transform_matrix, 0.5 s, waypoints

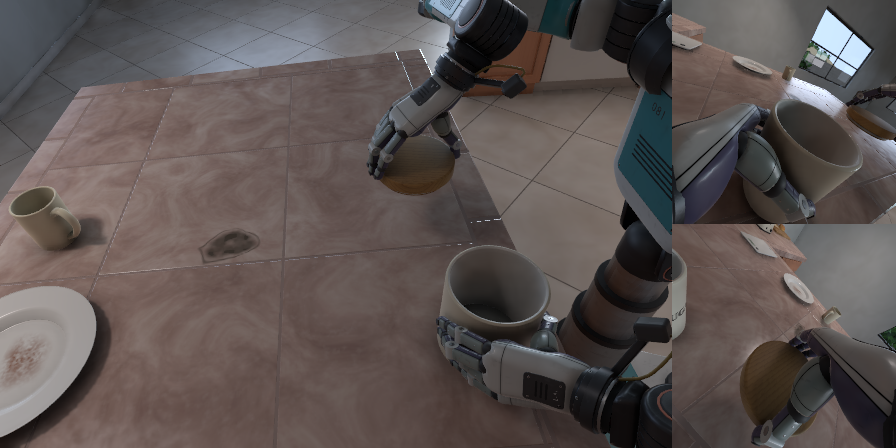R 416 -66 136, 0 0 -100, 97 26 0, 93, tips 15 -20 117, 21 114 113, 4 116 116, -13 113 114, -28 105 96. L 360 190 76, 0 -89 -46, -100 0 0, 93, tips 15 17 119, 21 -111 115, 4 -110 121, -12 -105 120, -28 -99 99. Camera 534 491 588, 3 -70 -72, -100 5 -8
right matrix: -0.257 0.966 0.003 0.416 0.966 0.257 0.001 -0.066 0.001 0.003 -1.000 0.136; gripper: 0.093; thumb: 0.015 -0.020 0.117; index: 0.021 0.114 0.113; middle: 0.004 0.116 0.116; ring: -0.013 0.113 0.114; little: -0.028 0.105 0.096
left matrix: -0.001 -1.000 0.004 0.360 -0.458 -0.003 -0.889 0.190 0.889 -0.003 -0.458 0.076; gripper: 0.093; thumb: 0.015 0.017 0.119; index: 0.021 -0.111 0.115; middle: 0.004 -0.110 0.121; ring: -0.012 -0.105 0.120; little: -0.028 -0.099 0.099

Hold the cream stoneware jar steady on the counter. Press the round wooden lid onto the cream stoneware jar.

right matrix: -0.258 0.966 0.002 0.391 0.966 0.258 0.001 0.038 0.001 0.002 -1.000 0.181; thumb: 0.013 0.001 0.123; index: 0.021 0.101 0.118; middle: 0.004 0.107 0.119; ring: -0.011 0.103 0.119
left matrix: -0.004 -1.000 0.002 0.360 -0.458 0.000 -0.889 0.189 0.889 -0.004 -0.458 0.076; thumb: 0.013 0.005 0.121; index: 0.020 -0.098 0.120; middle: 0.004 -0.106 0.122; ring: -0.012 -0.100 0.121; little: -0.028 -0.100 0.099
